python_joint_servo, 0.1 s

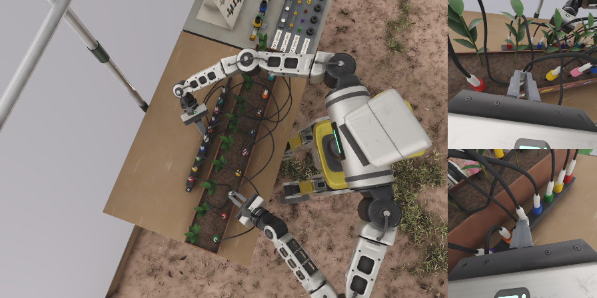R joints 72 29 -101 35 -28 88 -120, 512 -179 63, -27 79 -55, 93 36 5, 0. L joints 78 63 -101 126 -139 24 39, 438 102 144, 53 -64 -56, -76 -65 1, 11. Torso joints 470. Base. Camera 478 117 1135, -3 -20 -98, -99 17 0
right.servo_j([1.265, 0.505, -1.764, 0.603, -0.491, 1.531, -2.095])
right.gripper.move(0.000)
left.servo_j([1.358, 1.102, -1.767, 2.191, -2.434, 0.419, 0.683])
left.gripper.move(0.011)
torso.move(0.470)
base.move(0.000, 0.000, 0.000)

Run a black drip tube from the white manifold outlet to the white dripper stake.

right.servo_j([1.259, 0.483, -1.770, 0.590, -0.497, 1.520, -2.088])
left.servo_j([1.366, 1.067, -1.802, 2.156, -2.389, 0.441, 0.663])
left.gripper.move(0.000)
torso.move(0.469)
base.move(0.000, 0.000, 0.001)
